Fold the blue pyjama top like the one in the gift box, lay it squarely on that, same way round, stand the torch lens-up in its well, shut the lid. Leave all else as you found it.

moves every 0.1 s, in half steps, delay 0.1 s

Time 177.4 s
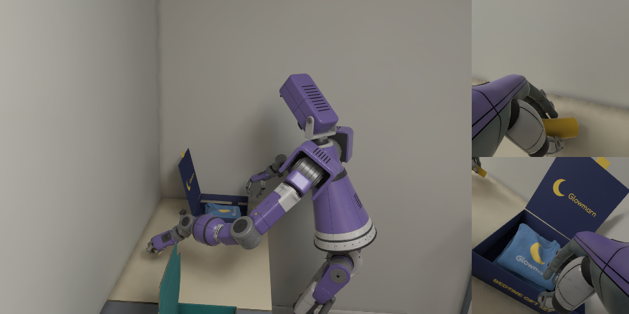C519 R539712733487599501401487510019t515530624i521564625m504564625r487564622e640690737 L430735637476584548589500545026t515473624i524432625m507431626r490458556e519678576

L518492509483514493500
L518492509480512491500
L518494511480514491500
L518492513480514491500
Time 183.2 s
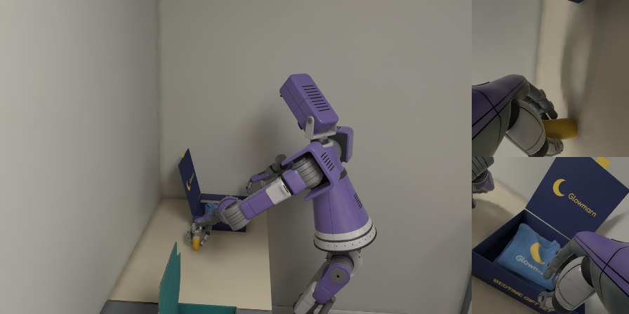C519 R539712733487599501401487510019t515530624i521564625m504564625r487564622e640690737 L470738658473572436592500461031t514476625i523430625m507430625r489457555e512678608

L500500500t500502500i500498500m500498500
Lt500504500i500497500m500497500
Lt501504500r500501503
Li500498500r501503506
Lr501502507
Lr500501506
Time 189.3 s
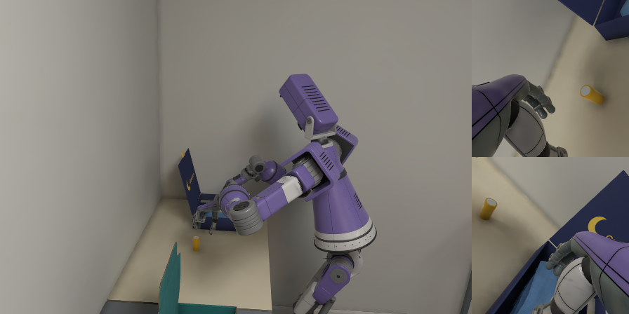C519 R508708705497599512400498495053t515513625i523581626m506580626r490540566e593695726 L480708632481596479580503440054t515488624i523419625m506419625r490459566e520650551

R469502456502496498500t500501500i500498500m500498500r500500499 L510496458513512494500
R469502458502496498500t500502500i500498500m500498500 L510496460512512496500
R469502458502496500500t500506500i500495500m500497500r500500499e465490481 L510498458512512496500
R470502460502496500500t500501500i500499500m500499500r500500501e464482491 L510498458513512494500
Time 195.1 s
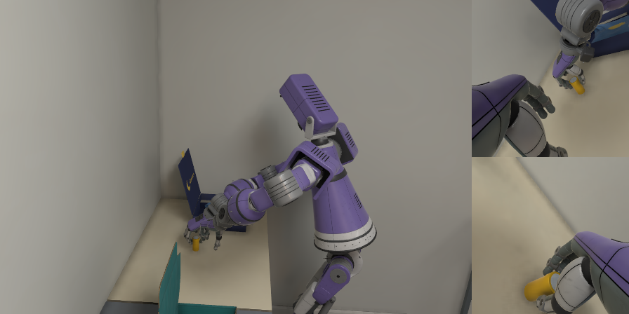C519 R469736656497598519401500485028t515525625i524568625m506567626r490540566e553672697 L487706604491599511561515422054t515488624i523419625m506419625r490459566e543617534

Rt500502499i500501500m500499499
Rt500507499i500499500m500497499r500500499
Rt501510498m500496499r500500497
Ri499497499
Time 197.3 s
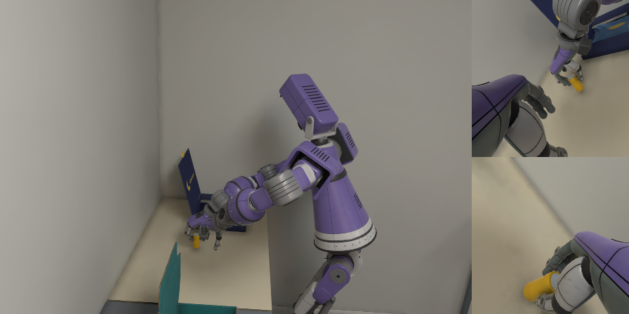C519 R470731657497598519401500485026t515527624i524567625m507567626r490542556e552671700 L487706604491599511561515422054t515488624i523419625m506419625r490459566e543617534

R510486523
R512484526
R514484526
R512486524
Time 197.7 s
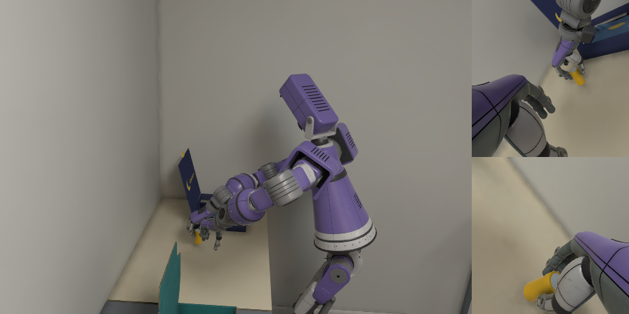C519 R473728662497598519401500485026t515527624i524567625m507567626r490542556e554671708 L487706604491599511561515422054t515488624i523419625m506419625r490459566e543617534

R511490521t502509498m499494498r500501500
R509492517
R505496509
hold
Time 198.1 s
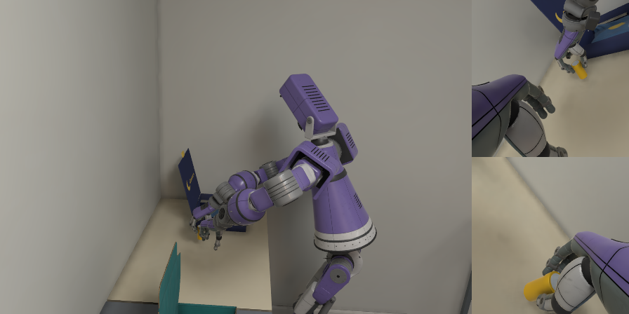C519 R475726666497598519401500485026t517526624i524567625m506566625r490543556e555671712 L487706604491599511561515422054t515488624i523419625m506419625r490459566e543617534

hold
R503494506
R508486513502500502500t499509498m500496498e501490520
R512478523
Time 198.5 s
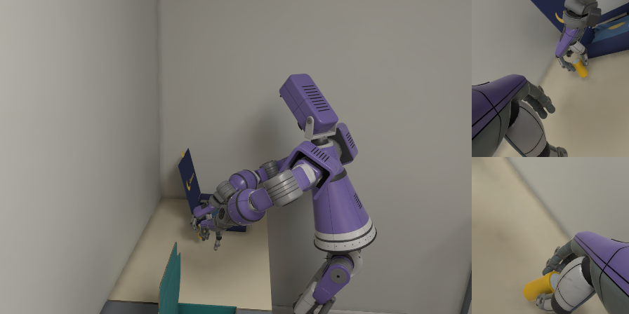C519 R475724667497598520401500485026t517526624i524567625m506566625r490543556e556670714 L487706604491599511561515422054t515488624i523419625m506419625r490459566e543617534

R515474530
R516470536500502500500
R518470538
R520472539502502500500
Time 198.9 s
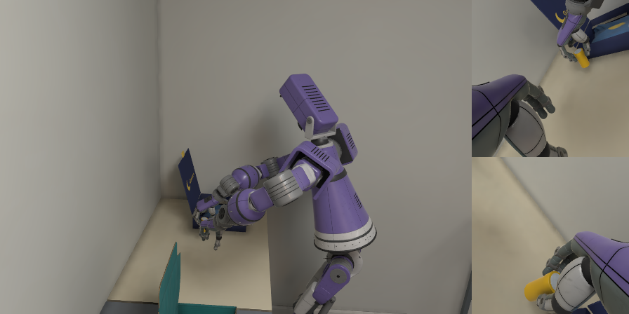C519 R479719674496598520401499486026t516526624i524567625m506566625r490543556e558668722 L487706604491599511561515422054t515488624i523419625m506419625r490459566e543617534

R521474543502502502500
R521478543
R521482543
R519488544e520488539
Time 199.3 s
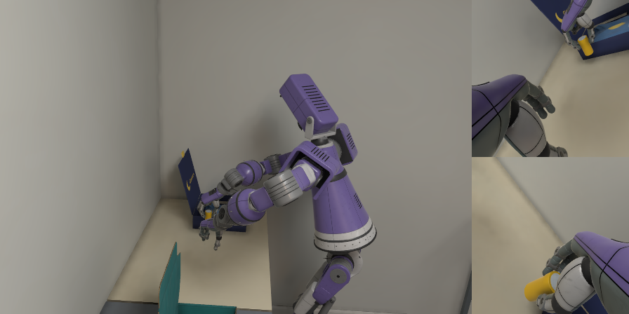C519 R483714682495598521401498487026t516526624i524567625m506566625r490543556e561667728 L487706604491599511561515422054t515488624i523419625m506419625r490459566e543617534

R519490546500502498500
R519492546
R519494548500502500500
R520496552
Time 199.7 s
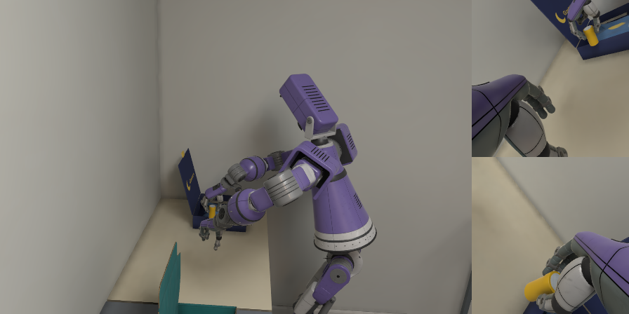C519 R487712692496598521401498488026t516527624i524567625m506566625r490543556e568665738 L487706604491599511561515422054t515488624i523419625m506419625r490459566e543617534

R522496553500502500500
R523494555
R520496554
R520496554e534484535
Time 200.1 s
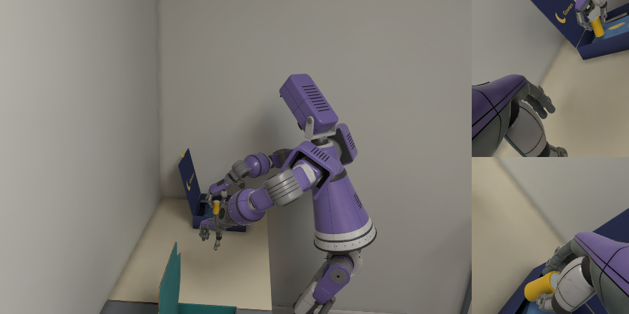C519 R492711704496598521401498489026t516527624i524567625m506566625r490543556e575664746 L487706604491599511561515422054t515488624i523419625m506419625r490459566e543617534

R521496555500502500500
R521496555
R520498554
R520498552
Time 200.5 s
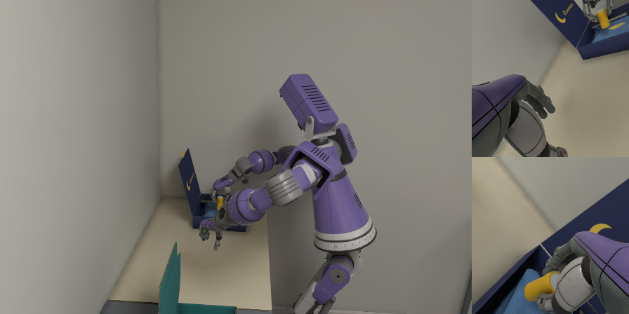C519 R496711715496598521401498490026t516527624i524567625m506566625r490543556e583662752 L487706604491599511561515422054t515488624i523419625m506419625r490459566e543617534

R520500552500502498500
R520502552
R520500552500502500500
R520502552
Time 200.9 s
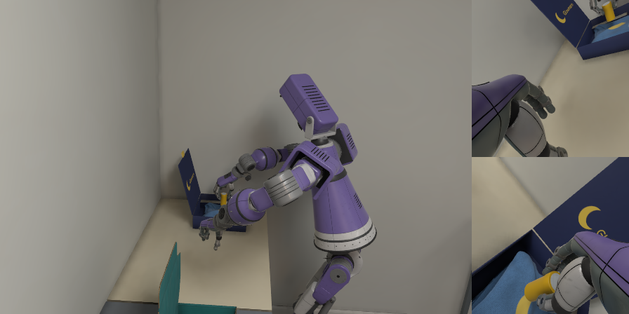C519 R500711726497598521400499491026t516527624i524567625m506566625r490543556e591660757 L487706604491599511561515422054t515488624i523419625m506419625r490459566e543617534

R520504552e536484521
R520506554
R521504555500502500500
R521506557
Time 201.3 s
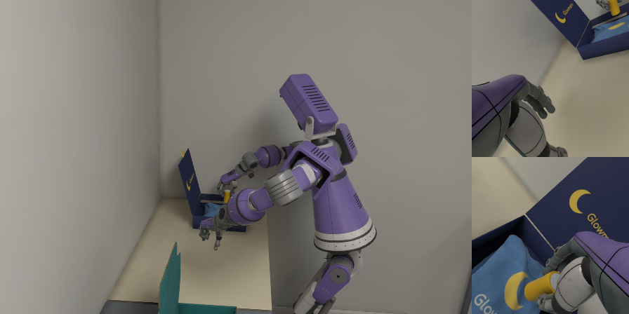C519 R504711735496598521400498491026t516527624i524567625m506566625r490543556e596658760 L487706604491599511561515422054t515488624i523419625m506419625r490459566e543617534

R521508555
R520510554
R520508554500502500500
R520508550
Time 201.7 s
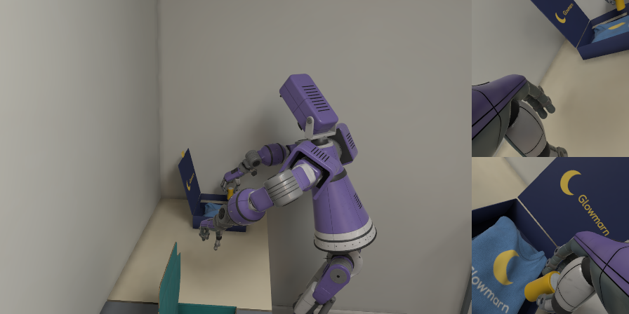C519 R509713748497598521400498492026t516527624i524567625m506566625r490543556e605655763 L487706604491599511561515422054t515488624i523419625m506419625r490459566e543617534

R520508550
R517508544
R514508540
R514508536500502500500
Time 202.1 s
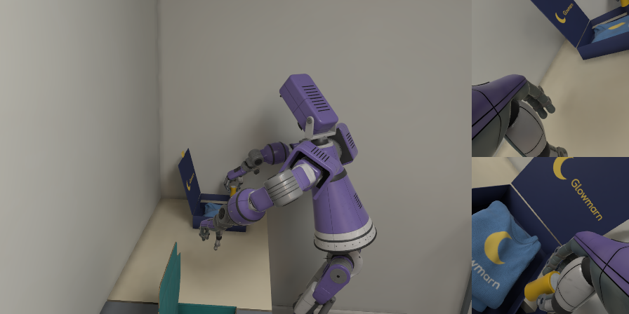C519 R513715757497598521400498493026t516527624i524567625m506566625r490543556e610654764 L487706604491599511561515422054t515488624i523419625m506419625r490459566e543617534

R513508532
R510506527
R507504519e505490503
R504502512
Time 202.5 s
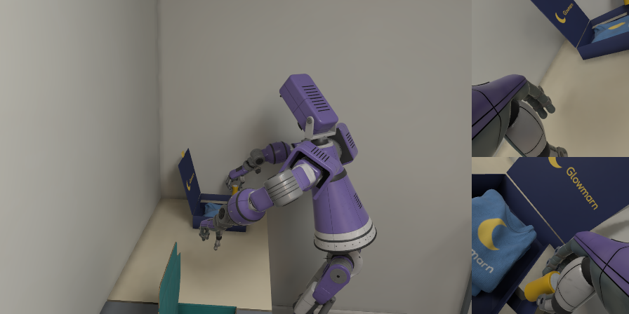C519 R515716763497598521400498493026t516527624i524567625m506566625r490543556e612653765 L487706604491599511561515422054t515488624i523419625m506419625r490459566e543617534

hold
hold
hold
R500504498
R500508498i499495499m501496499
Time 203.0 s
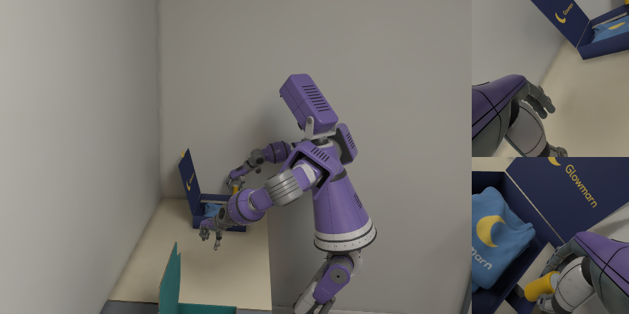C519 R515717764497598521400498493026t516527624i524567625m506566625r490543556e613652765 L487706604491599511561515422054t515488624i523419625m506419625r490459566e543617534

R500512500
R500512500
R500516500
R500518500
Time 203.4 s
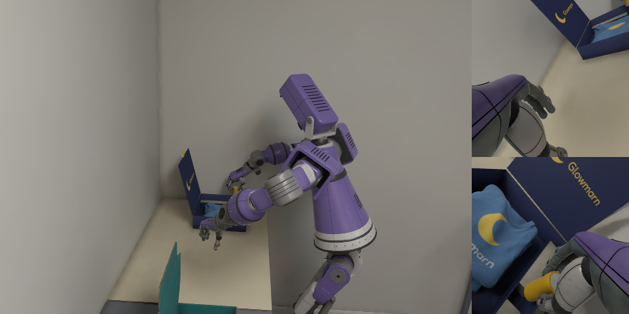C519 R515719763497598521400498493026t516526624i524567625m507567625r490543556e612654765 L487706604491599511561515422054t515488624i523419625m506419625r490459566e543617534

R500520502
R500518502
R502518500
R502518500
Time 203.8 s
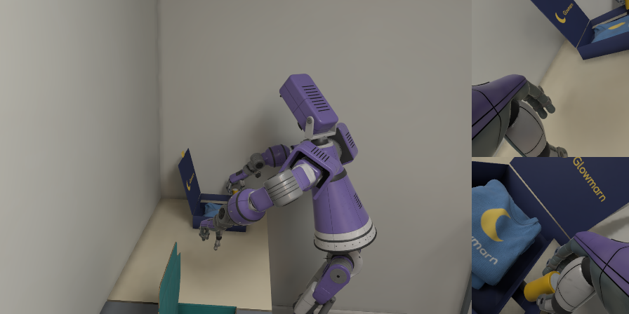C519 R515723764497598521400498493026t516526624i524567625m507567625r490543556e612655764 L487706604491599511561515422054t515488624i523419625m506419625r490459566e543617534

R500516502
R500514502
R500512500
R500510498
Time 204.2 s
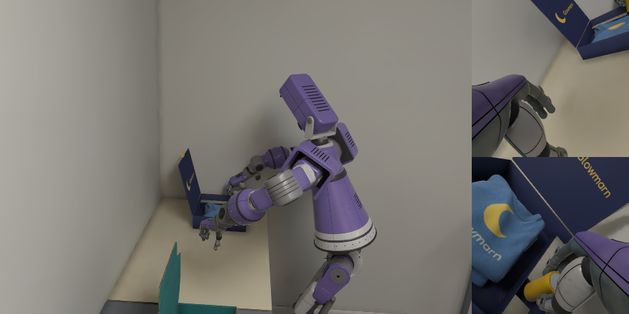C519 R515727764497598521400498493026t516526624i524567625m507567625r490543556e611657764 L487706604491599511561515422054t515488624i523419625m506419625r490459566e543617534

hold
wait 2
R500502502
R500504502
R500508500
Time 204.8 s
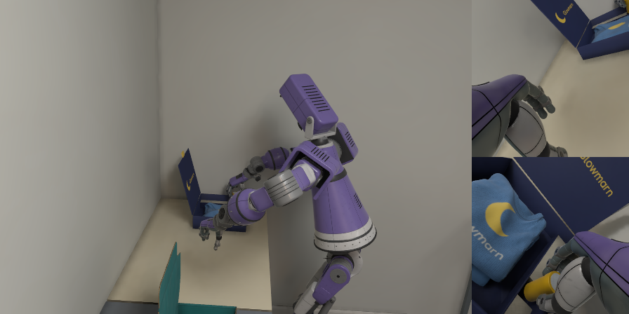C519 R515727764497598521400498493026t516526624i524567625m507567625r490543556e611657763 L487706604491599511561515422054t515488624i523419625m506419625r490459566e543617534

R500510498
R500512500
R500512500
R500512500
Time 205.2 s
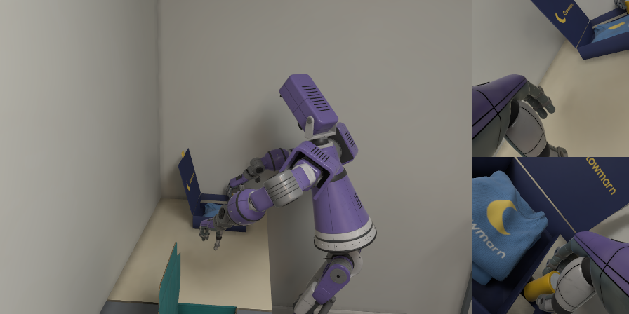C519 R515730764497598521400498493026t516526624i524567625m507567625r490543556e611658763 L487706604491599511561515422054t515488624i523419625m506419625r490459566e543617534

R500514500
R500514502
R500514500
R500512500
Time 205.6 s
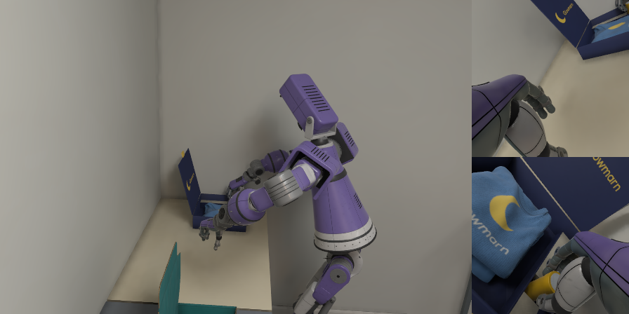C519 R515733764497598521400498493026t516526624i524567625m507567625r490543556e610660762 L487706604491599511561515422054t515488624i523419625m506419625r490459566e543617534

R500510500
R500508500
R500506500
hold
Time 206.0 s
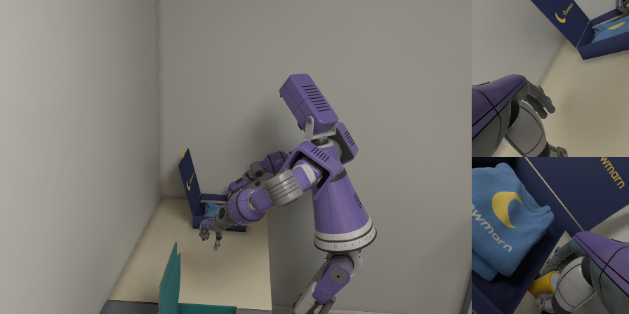C519 R515735764497598521400498493026t516526624i524567625m507567625r490543556e610660762 L487706604491599511561515422054t515488624i523419625m506419625r490459566e543617534

hold
hold
Rt501504499i500498499m500498499
Rt501500500i500499500m500499500
Rt500499500i500501500m500501500
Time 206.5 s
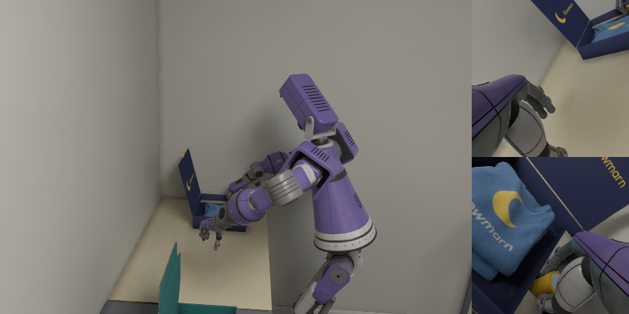C519 R515735764497598521400498493027t516526624i524567625m507567625r490543556e610660762 L487706604491599511561515422054t515488624i523419625m506419625r490459566e543617534

Rt500499500i500502500m500502500
Rt500498500i500503500m500503500
hold
Rt500497500i500502500m500503500
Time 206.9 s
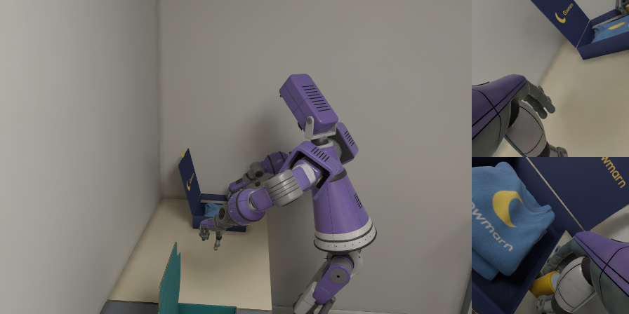C519 R515735764497598521400498493032t516523624i524570625m507570626r490543556e610660762 L487706604491599511561515422054t515488624i523419625m506419625r490459566e543617534

Rr500498504
Ri500501500r500497506
Rr500498507
Rt499498500i500503500m500502500r500499506
Rr500500504
